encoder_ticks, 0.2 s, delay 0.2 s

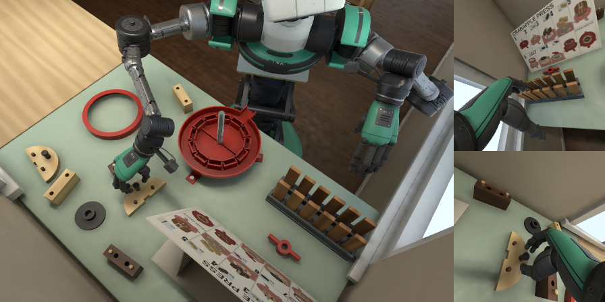R joints 118 55 -100 88 60 -85 82, 651 -356 55, -1 0 -100, 67 -74 0, 32, tips 15 23 124, 24 70 126, 6 70 125, -10 40 66, -22 40 60. L joints 102 51 -45 110 72 -105 42, 531 202 240, 0 -1 -100, -100 10 -1, 96, tips 15 12 123, 21 -106 124, 4 -106 125, -13 -107 122, -28 -104 102. Torso joints 131. Base. Camera 975 -90 895, -50 -3 -87, -16 99 6
3394,2669,906,3050,2735,1086,2987,32,15,23,124,24,70,126,6,70,125,-10,40,66,-22,40,60,3206,2630,1541,3304,2869,853,2530,96,15,12,123,21,-106,124,4,-106,125,-13,-107,122,-28,-104,102,131,0,0,2048

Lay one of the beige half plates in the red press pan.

3377,2669,904,3051,2724,1101,2999,20,15,30,124,24,63,126,6,64,125,-10,40,66,-21,40,60,3206,2630,1541,3303,2869,853,2529,96,15,12,123,21,-106,124,4,-106,125,-13,-107,122,-28,-104,102,131,0,0,2048
